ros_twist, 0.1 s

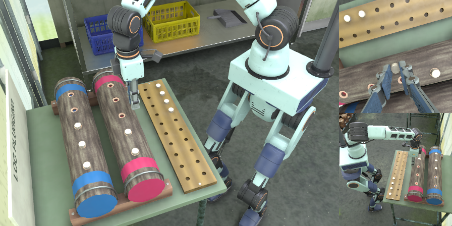R 452 -206 179, 0 0 -100, 40 91 0, 18. Base. Camera 893 420 887, -49 -51 -71, -72 69 0

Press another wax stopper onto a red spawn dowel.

twist: {linear: {x: 0.132, y: -0.040, z: -0.014}, angular: {x: 0.00, y: 0.00, z: 0.00}}
gripper: {position: 0.000}
cmd_vel: {linear: {x: 0.000, y: 0.000}, angular: {z: 0.00}}
